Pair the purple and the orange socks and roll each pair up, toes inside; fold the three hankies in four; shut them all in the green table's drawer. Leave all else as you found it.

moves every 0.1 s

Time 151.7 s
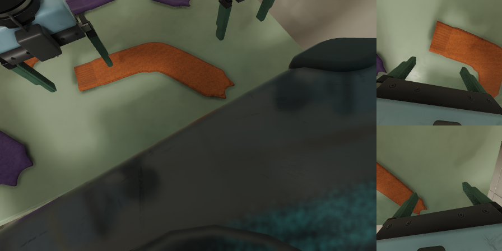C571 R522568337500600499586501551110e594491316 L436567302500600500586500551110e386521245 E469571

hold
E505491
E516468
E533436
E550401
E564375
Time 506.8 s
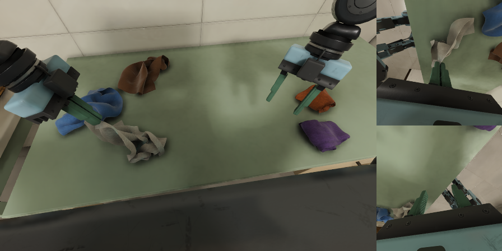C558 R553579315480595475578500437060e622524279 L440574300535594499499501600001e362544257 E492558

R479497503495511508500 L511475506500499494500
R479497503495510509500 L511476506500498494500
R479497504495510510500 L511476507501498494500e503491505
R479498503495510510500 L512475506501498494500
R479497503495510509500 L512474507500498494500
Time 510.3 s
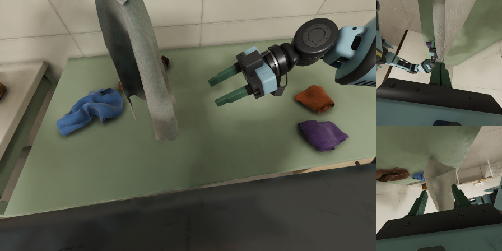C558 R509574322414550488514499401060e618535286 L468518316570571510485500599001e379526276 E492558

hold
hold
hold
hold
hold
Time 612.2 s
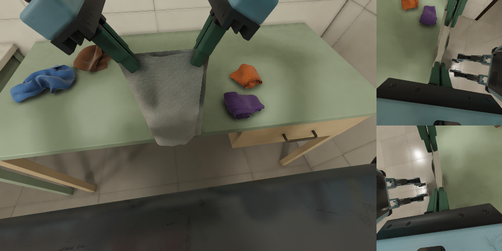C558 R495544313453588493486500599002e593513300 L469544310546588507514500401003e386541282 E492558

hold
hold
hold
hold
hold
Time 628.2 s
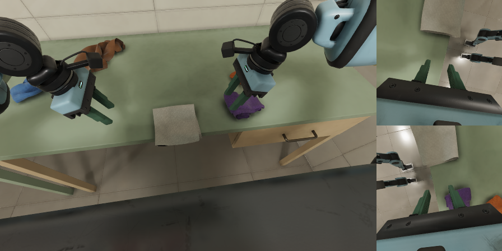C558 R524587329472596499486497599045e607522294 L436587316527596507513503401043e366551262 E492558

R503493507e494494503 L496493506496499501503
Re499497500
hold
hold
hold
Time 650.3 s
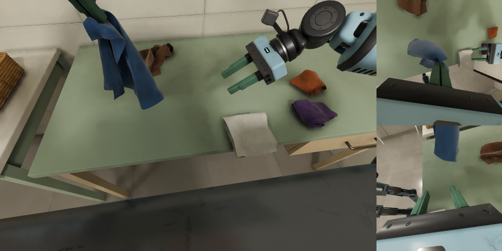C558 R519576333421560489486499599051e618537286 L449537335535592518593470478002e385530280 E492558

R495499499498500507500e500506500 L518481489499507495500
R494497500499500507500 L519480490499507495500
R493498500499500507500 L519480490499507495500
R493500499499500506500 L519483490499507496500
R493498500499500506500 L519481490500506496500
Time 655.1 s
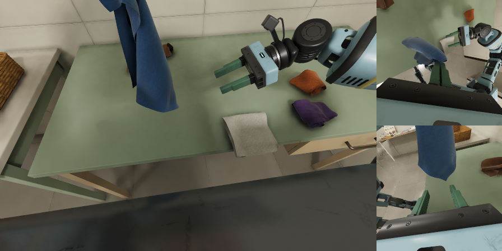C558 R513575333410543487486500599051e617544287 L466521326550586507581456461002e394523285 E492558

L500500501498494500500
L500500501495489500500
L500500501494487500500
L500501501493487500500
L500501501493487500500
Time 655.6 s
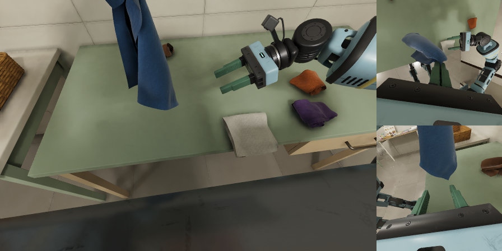C558 R513575333410543487486500599051e617544287 L466521326548587508587454480002e394522284 E492558

L500501501494487500500
L500501501494487500500
L500500501494487499500
L500500501494487499500
L500501501493487500500
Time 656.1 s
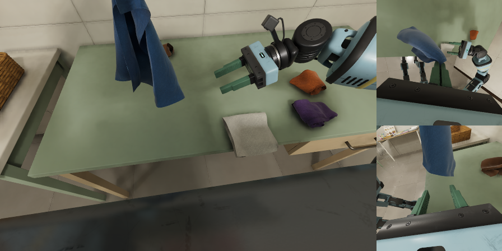C558 R513575333410543487486500599051e617544287 L466521327547588510588453507002e393521284 E492558

L500501501493487500500
L500501501494487500500
L500501501494487500500
L500501501494487500500
L500501500494487500500
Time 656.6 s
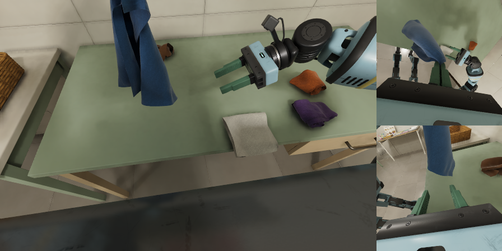C558 R513575333410543487486500599051e617544287 L466522327544589510583455533002e394520284 E492558

L500501500493487500500
L500500501493488499500
L500500501494488499500
L500501501494487500500
L500501501494487500500e500493498
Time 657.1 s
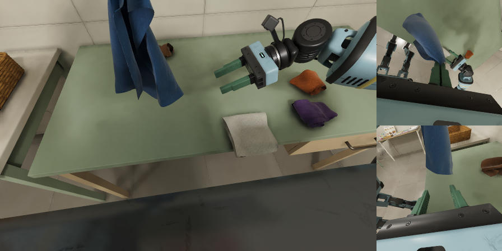C558 R513575333410543487486500599051e617544287 L466522327542590510572460557002e394518284 E492558

L500501501494487500500
L499500500493486500500
L500500500493487500500
L500501501494488500500
L500501501494487500500
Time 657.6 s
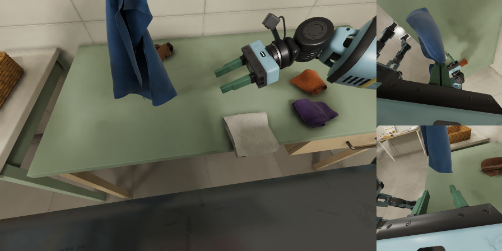C558 R513574333410543487486500599051e617543286 L466522328540591509556468577002e395515283 E492558

L500501501494487500500
L500501501494487500500
L500501500494487500500
L500501500494487499500
L500501501493487499500
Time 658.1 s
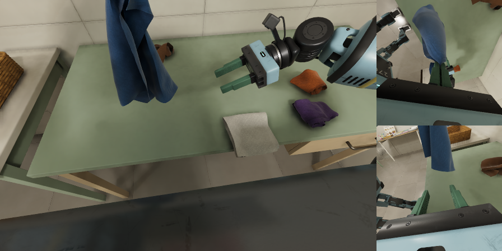C558 R513574333410543487486500599051e617543286 L466522328538592508537477590002e395514283 E492558

L500501501493487500500
L500501500494487500500
L500500500494487500500
L499500501494488500500
L500500501496493500500
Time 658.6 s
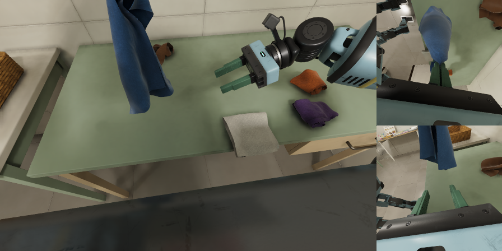C558 R513574333410543487486500599051e617543286 L466523328537593506514488598002e396513283 E492558

hold
hold
hold
hold
hold
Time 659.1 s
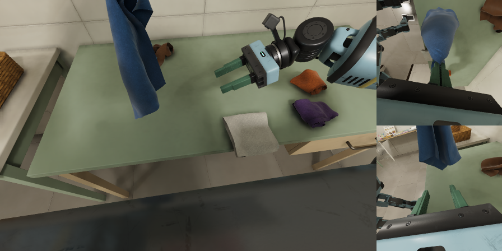C558 R513574333410543487486500599051e617543286 L466523328537593505510490599002e396513283 E492558

L500500500500499500500
hold
hold
hold
hold
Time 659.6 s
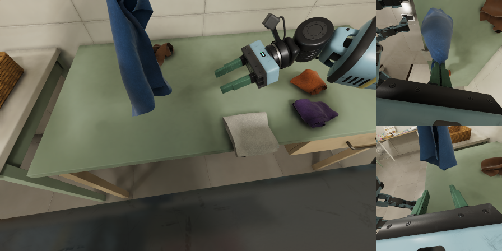C558 R513574333410543487486500599051e617543286 L466523328537593506509490599002e396513283 E492558

hold
hold
hold
hold
hold
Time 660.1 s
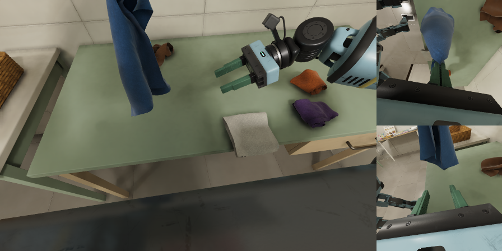C558 R513574333410543487486500599051e617543286 L466523328537593506509490599002e396513283 E492558

hold
hold
hold
hold
hold
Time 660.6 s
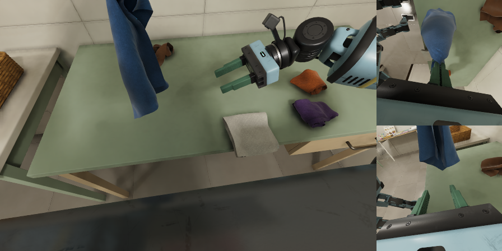C558 R513574333410543487486500599051e617543286 L466523328537593506509490599002e396513283 E492558

hold
hold
hold
hold
hold
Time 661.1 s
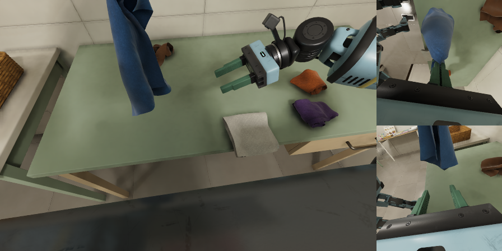C558 R513574333410543487486500599051e617543286 L466523328537593506509490599002e396513283 E492558

hold
hold
hold
hold
hold
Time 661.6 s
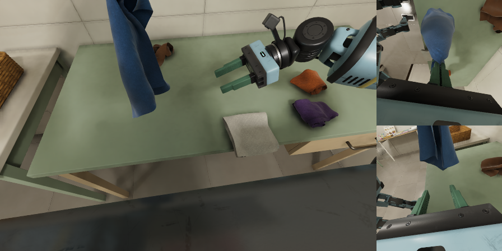C558 R513574333410543487486500599051e617543286 L466523328537593506509490599002e396513283 E492558

hold
hold
hold
hold
hold
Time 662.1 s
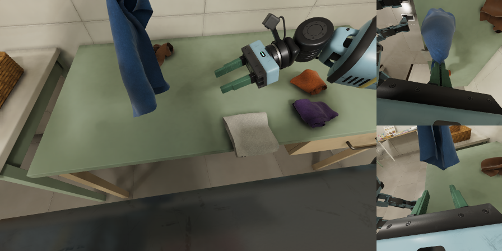C558 R513574333410543487486500599051e617543286 L466523328537593506509490599002e396513283 E492558

hold
hold
hold
hold
hold
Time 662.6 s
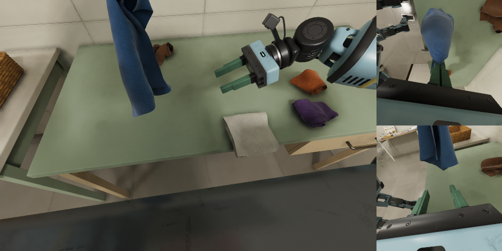C558 R513574333410543487486500599051e617543286 L466523328537593506509490599002e396513283 E492558

R490498498499499503496
R479497496499498506493
R474497496499498507500e488517509
R475496497499499507497e488520508
R476496496499499507500e488520507
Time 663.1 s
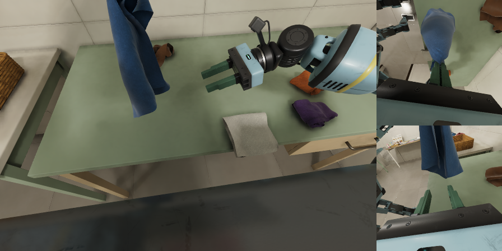C558 R502573331407533484484500599041e613550290 L466523328537593506509490599002e396513283 E492558

R475497496499499507497e486521508
R475496496499499507500e486520507
R476497496498499506497e485520507
R476495496498499506500e484518507
R476496496499499507497e483518506
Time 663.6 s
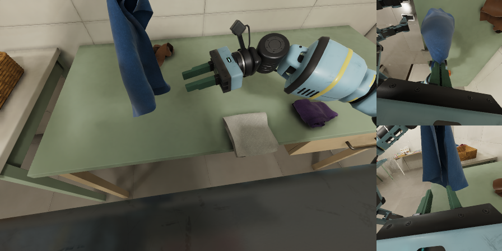C558 R490571329404522482482501598035e605560294 L466523328537593506509490599002e396513283 E492558

R475496496499499507500e482517506
R477497497499499506500e483517505
R486497498499499504500
hold
hold
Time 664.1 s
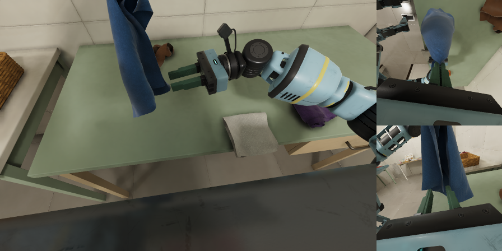C558 R481570328403514480480500598032e598567296 L466523328537593506509490599002e396513283 E492558

hold
hold
hold
hold
hold
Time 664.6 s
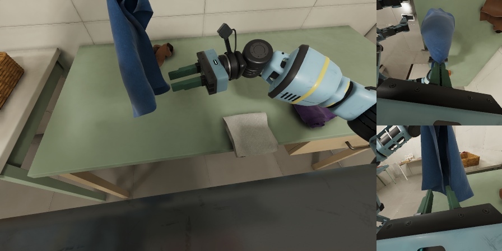C558 R481570328403514480480500598032e598567296 L466523328537593506509490599002e396513283 E492558

hold
hold
hold
hold
hold
hold
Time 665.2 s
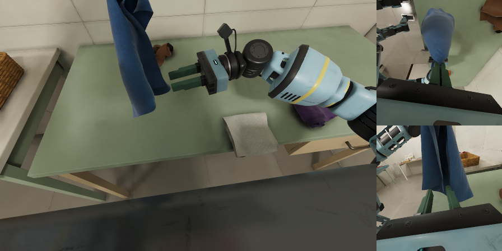C558 R481570328403514480480500598032e598567296 L466523328537593506509490599002e396513283 E492558

R495502501
R490504501
R488505499
R488504498
R488503498
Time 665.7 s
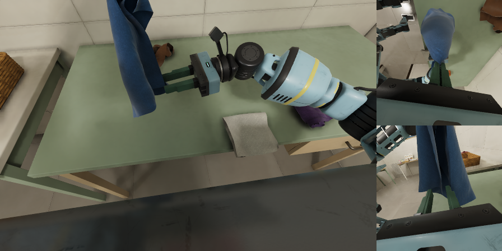C558 R476572327403514480480500598032e595568298 L466523328537593506509490599002e396513283 E492558

R488502498
R488501498
R489500497
R493500498
hold
